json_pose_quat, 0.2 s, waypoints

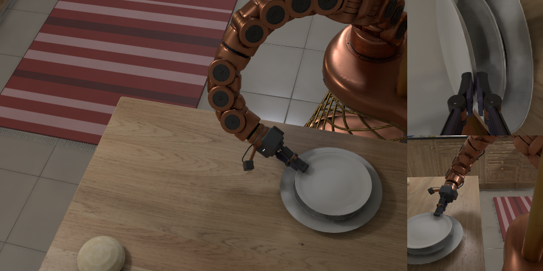R 185 494 59, -87 26 -42, 39 -13 -91, 3. Camera 49 1401 1447, 25 -55 -80, -95 -28 -10
{"arm": {"position": [0.185, 0.494, 0.059], "rotation": [0.433, -0.678, -0.498, 0.324], "gripper": 0.003}}

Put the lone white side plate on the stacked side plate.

{"arm": {"position": [0.185, 0.495, 0.052], "rotation": [0.420, -0.686, -0.502, 0.318], "gripper": 0.000}}
